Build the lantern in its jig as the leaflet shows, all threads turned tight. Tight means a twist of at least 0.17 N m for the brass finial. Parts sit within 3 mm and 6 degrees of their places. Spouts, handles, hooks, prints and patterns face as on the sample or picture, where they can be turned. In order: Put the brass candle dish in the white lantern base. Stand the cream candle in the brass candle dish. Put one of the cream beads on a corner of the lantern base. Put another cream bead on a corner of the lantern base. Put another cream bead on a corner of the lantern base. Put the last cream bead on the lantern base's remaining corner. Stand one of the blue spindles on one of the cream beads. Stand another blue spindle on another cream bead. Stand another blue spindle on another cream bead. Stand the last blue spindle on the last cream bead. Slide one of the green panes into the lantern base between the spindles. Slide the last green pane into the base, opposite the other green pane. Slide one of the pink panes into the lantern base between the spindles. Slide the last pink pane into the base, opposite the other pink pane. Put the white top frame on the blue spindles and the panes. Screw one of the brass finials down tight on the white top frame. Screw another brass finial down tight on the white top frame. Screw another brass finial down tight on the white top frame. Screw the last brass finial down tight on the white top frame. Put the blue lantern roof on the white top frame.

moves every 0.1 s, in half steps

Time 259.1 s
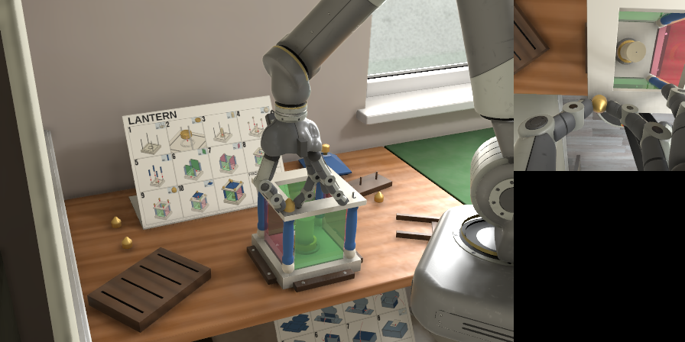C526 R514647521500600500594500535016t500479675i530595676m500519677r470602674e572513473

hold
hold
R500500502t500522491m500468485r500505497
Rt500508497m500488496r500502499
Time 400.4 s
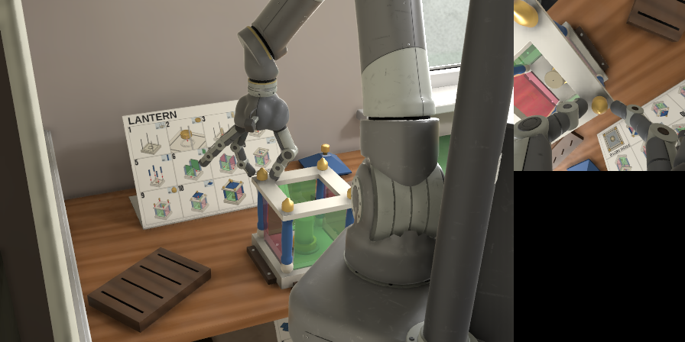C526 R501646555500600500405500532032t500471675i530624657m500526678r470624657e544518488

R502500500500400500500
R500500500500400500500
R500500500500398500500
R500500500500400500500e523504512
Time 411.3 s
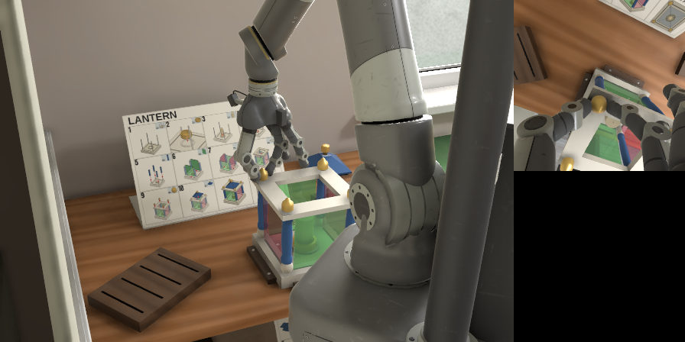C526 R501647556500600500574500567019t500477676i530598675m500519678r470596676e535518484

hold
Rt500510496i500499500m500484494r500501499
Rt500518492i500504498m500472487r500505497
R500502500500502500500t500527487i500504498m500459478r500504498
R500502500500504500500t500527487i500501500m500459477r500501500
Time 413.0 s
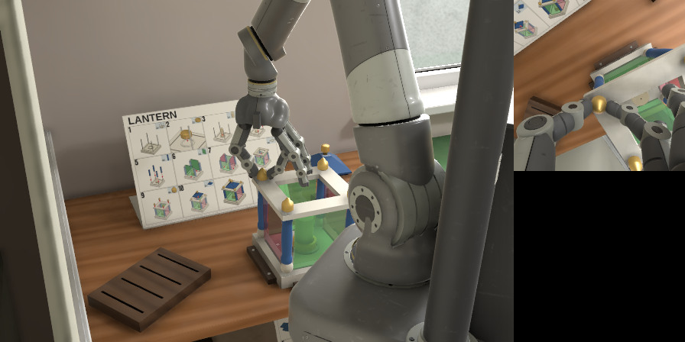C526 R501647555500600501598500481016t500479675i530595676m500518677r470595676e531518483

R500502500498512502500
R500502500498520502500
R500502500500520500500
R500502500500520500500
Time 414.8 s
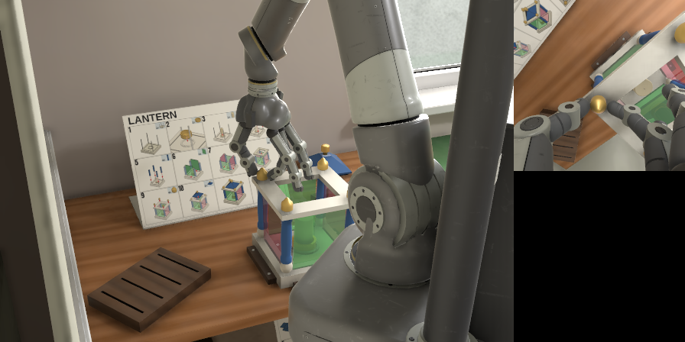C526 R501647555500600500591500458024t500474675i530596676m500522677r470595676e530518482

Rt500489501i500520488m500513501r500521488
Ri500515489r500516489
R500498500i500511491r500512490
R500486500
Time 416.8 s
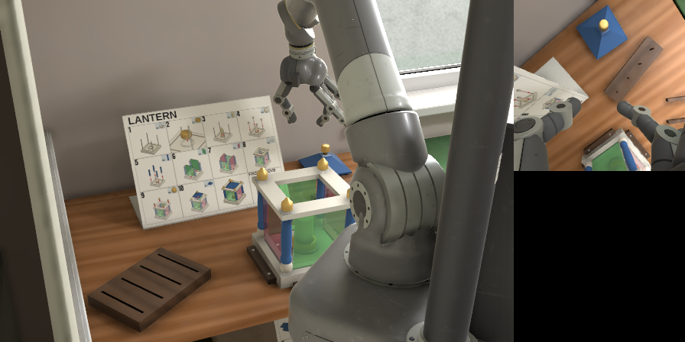C526 R528641618510598518594497465052t500461676i530625657m500536678r470622660e531539516

R538538592511496496500
R540542592511496496500
R538548590512496498500
R537554586512498498500
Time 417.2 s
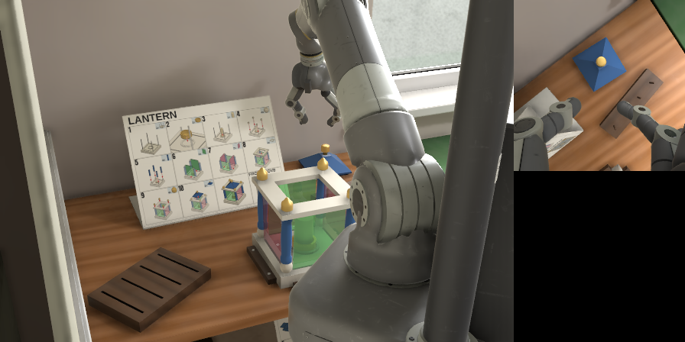C526 R537649638512596524595496468052t500461676i530625657m500536678r470622660e533555529

R534560581509498496500
R528566568509498496500
R521566553508498498500
R510550531
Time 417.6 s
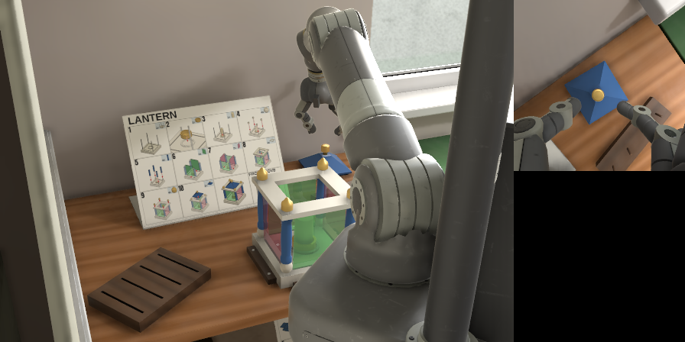C526 R545664656514594530595496469052t500461676i530625657m500536678r470622660e537574539

R505532513
R499516504
hold
R498500500502500500500
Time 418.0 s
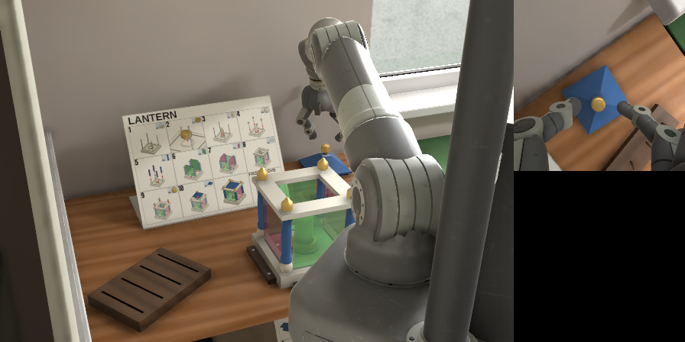C526 R545669658514594531595496469052t500461676i530625657m500536678r470622660e537578541

hold
hold
R502506498t500506500m500495500r500503497
R502516498
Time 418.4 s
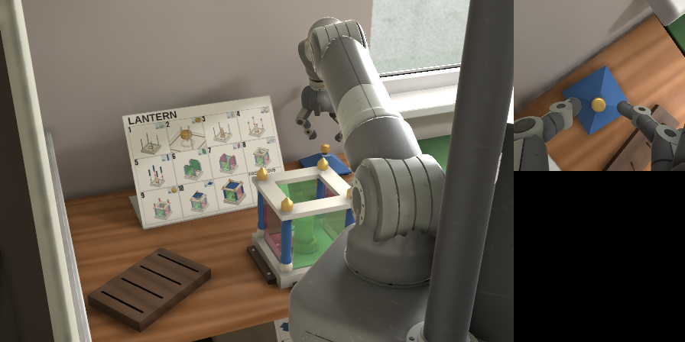C526 R545669658514594531595496469051t500461676i530625657m500536678r470622660e537578541

R502528498
R502536500t500506500m500495500
R502532500t500506500m500495500
R500522500t500506500
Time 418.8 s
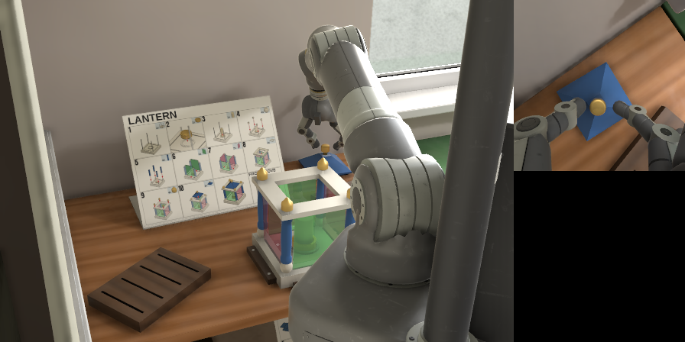C526 R546675657514594531595496469039t500468676i530625657m500530678r470621660e537581542

Rt500506500m500495500
Rt500506500m500495500
Rt500506500
Rt500506500m500495500
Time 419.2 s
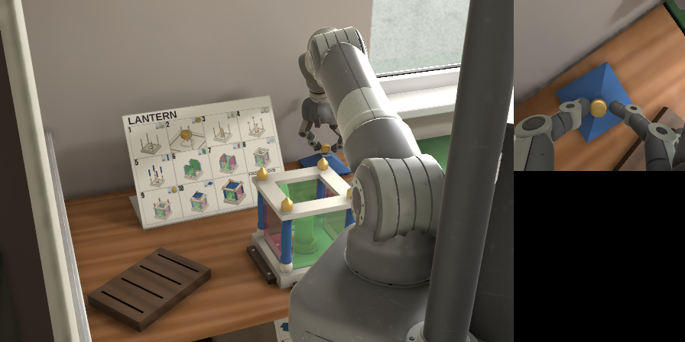C526 R546677657514594531595496469025t500475676i530625657m500524678r470621660e537581542

Rt500500499m500495500
Rt500499499
Rt500505498m500495498r500503497
Rt500514496i500496503m500486494r500500499
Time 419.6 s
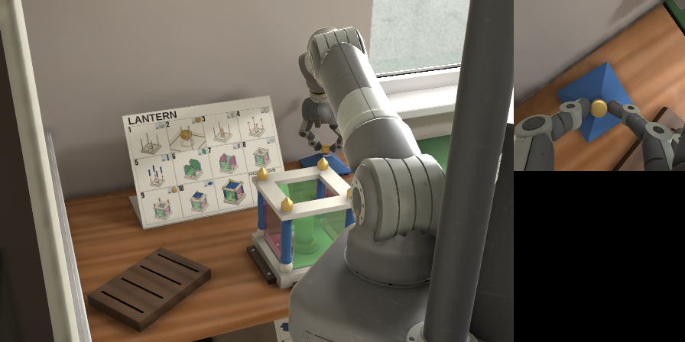C526 R546677657514594531595496469022t500475676i530625657m500520678r470621660e537581542

Rt500521493i500493506m500477490r500497503
R500486500t500521492i500493506m500474488r500494505
R500470498i500492506m500473488r500494505
R498440490i500492506r500493505e503452483
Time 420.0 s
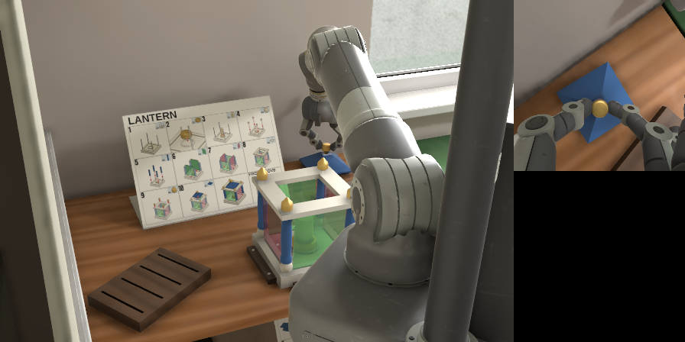C526 R546675657514594531595496469018t500479675i530617663m500520677r470615665e537580541

R495412476i500492506r500494504e501424473
R492402457500498500500i500492505r500496503e494402460
R486406440i500492505r500495503e490394447
R486416427i500493504
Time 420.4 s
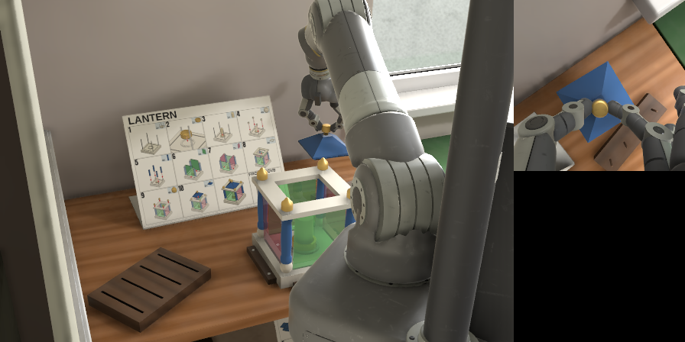C526 R544657649513594532595497470018t500479675i530607670m500520677r470609670e536560533

R486422419i500492504r500498501
R485430413500498500500r500497501
R482436410i500494503r500496502
R484440407i500494503
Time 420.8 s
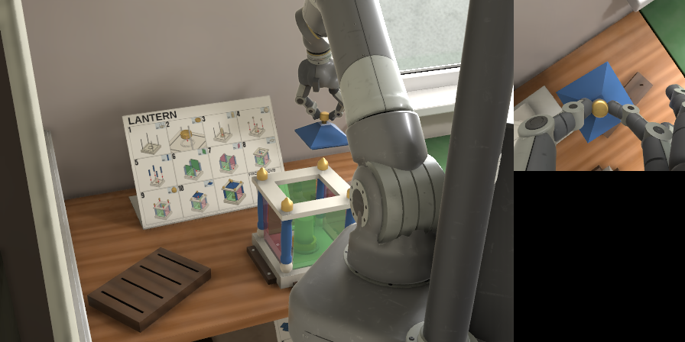C526 R541643633513593533596497471018t500479675i530600674m500520677r470604672e534539516

R482444406498500498500r500495503
R481448402496498499500
R482452400
R482456400498498500500
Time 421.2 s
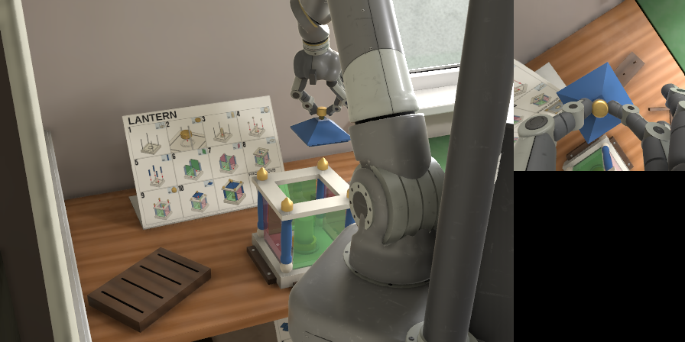C526 R537631609513594533596496473018t500479675i530595676m500520677r470599675e534524497

R480458400e522452412
R480462398
R482464398498500498500
R482470396498498498500
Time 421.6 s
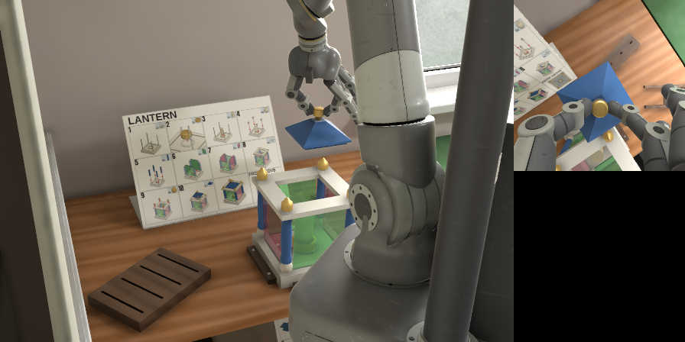C526 R533624590512594533596497473018t500479675i530595676m500520677r470598675e539515477

R479474394498498500500
R479482394498498500500
R481488394
R481500394
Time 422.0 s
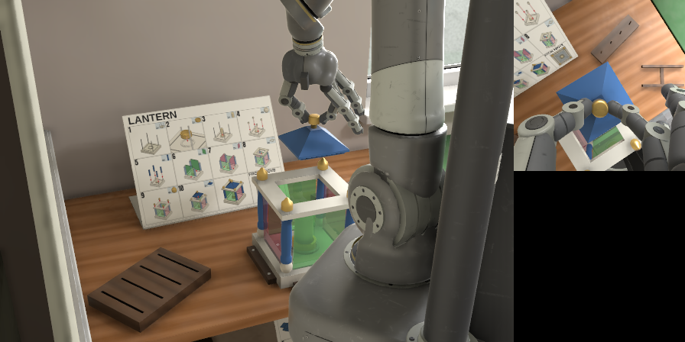C526 R529620567512593534597497475018t500479675i530595676m500520677r470598675e548510457

R480512398498498500500
R484534416
R488550439
R492548467
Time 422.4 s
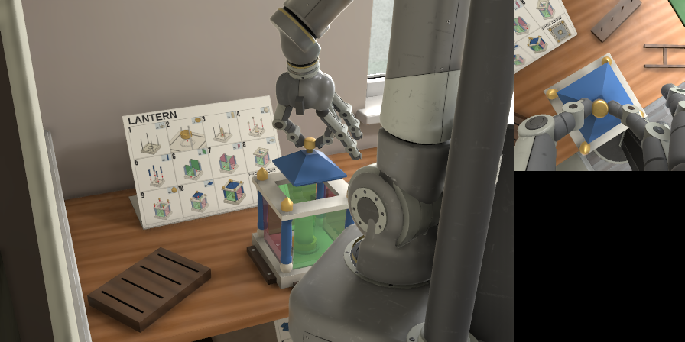C526 R525625547511594534597497476018t500479675i530595676m500520677r470598675e554510447

R496534489
R500514498
hold
hold
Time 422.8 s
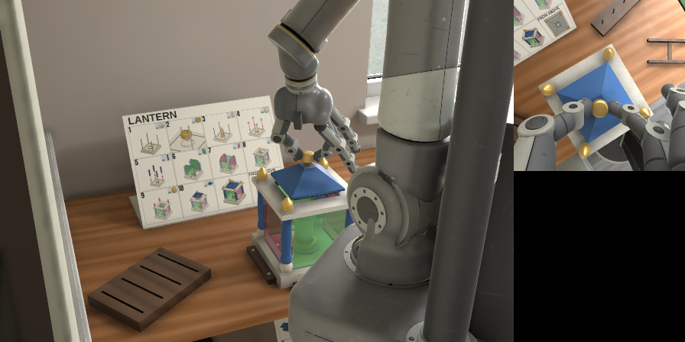C526 R524632544511594533597497476018t500479675i530595676m500520677r470598675e553510449

R498502500498500498500
R498506500
R498508500500500498500
R500508500
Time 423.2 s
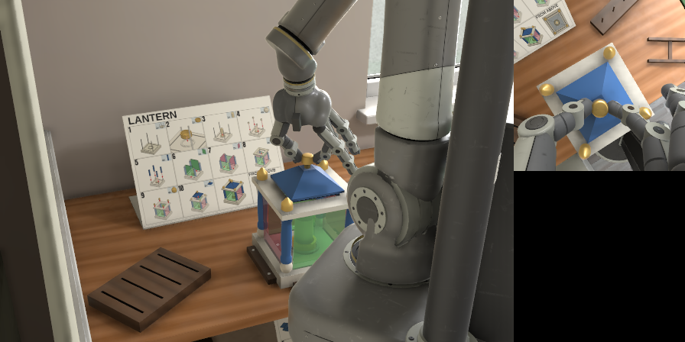C526 R524633544512594532597495476018t500479675i530595676m500520677r470598675e551510451

R500508500
R500508500
hold
hold
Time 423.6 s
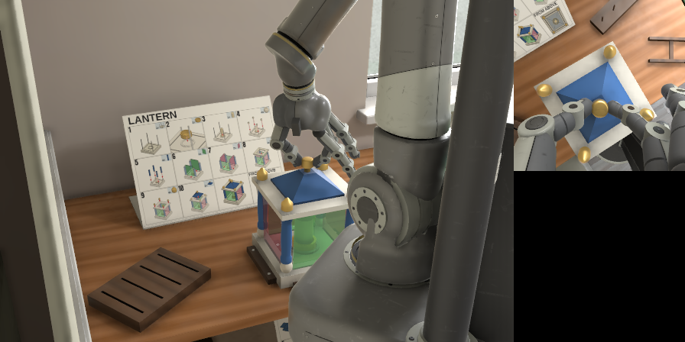C526 R524635544512594532597495476018t500479675i530595676m500520677r470598675e550510452

R500498498
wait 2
R500500500t500513495m500480492
R500498500t500504499m500494498
Rt500499500m500501500
R500500500t500498500m500502500
Rt500497500m500503500
Rt500495500i500502499m500504500r500502499
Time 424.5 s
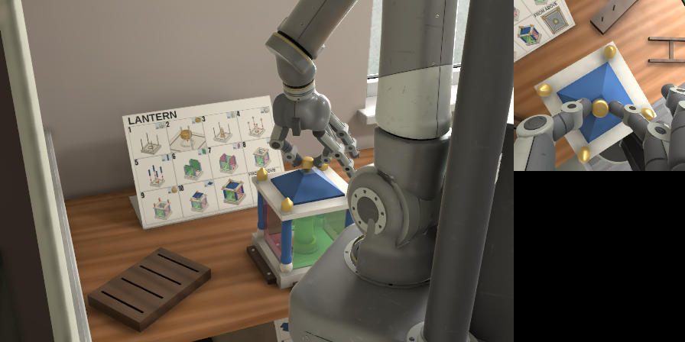C526 R524635544512594532597495476023t500477676i530595676m500523678r470598675e550510452

Rt500486500i500515492m500513500r500514492
Rt500486500i500520488r500515491
Ri500520487r500513491
R500498500i500516489r500507495
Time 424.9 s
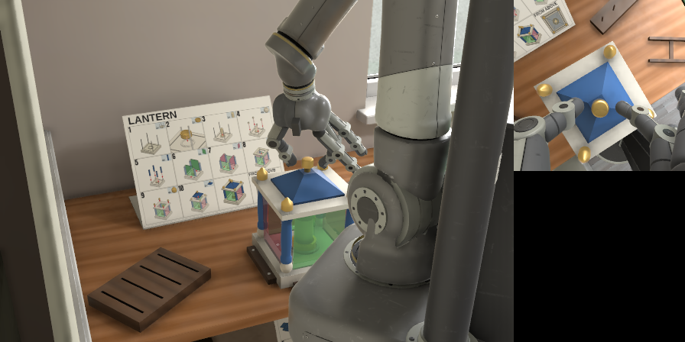C526 R524635544512594532597495476048t500464676i530612667m500535678r470612668e550510452

R500488500t500497500i500511492m500502500r500513489
R500472500i500507494
R500448500i500503497r500510492
R500430500r500505496
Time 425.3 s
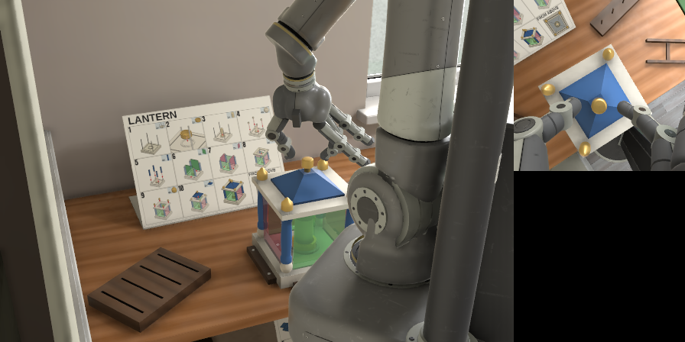C526 R524629544512594532597495476052t500462676i530621660m500536678r470620661e553510449

R500424500i500505496r500505496
R500432500i500505496r500502498
R500450500
R500470500i500501499
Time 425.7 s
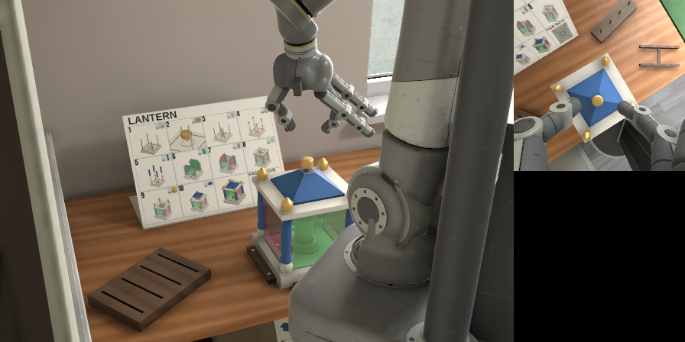C526 R524614544512594532597496476052t500461676i530624657m500537678r470624657e558510442

R500488500
hold
hold
Ri500502498
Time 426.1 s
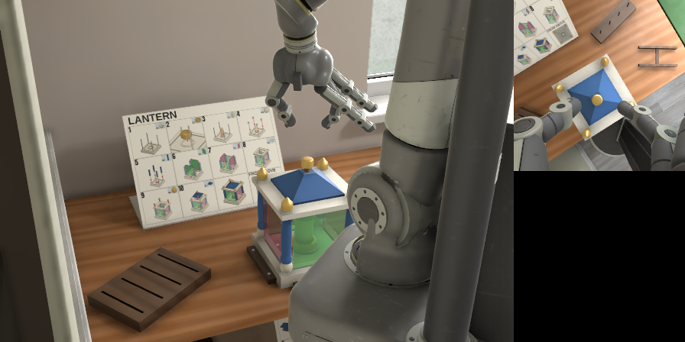C526 R524613544512594532597495476052t500461676i530623658m500537678r470625657e558510441

hold
hold
hold
hold
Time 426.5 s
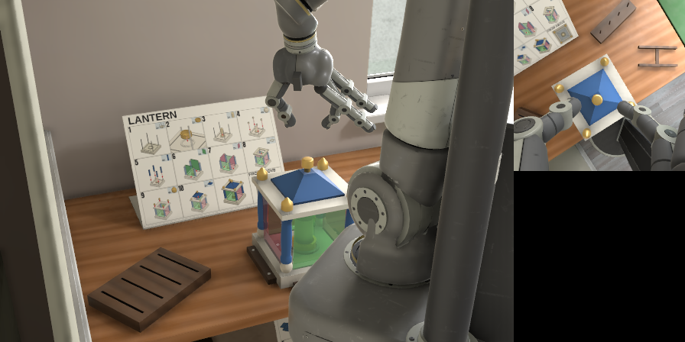C526 R524613544512594532597495476052t500461676i530623659m500537678r470625657e558510441

hold
hold
hold
hold
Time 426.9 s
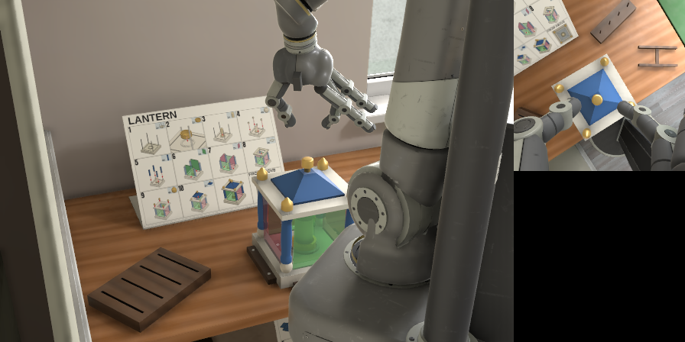C526 R524613544512594532597495476052t500461676i530623659m500537678r470625657e558510441

done
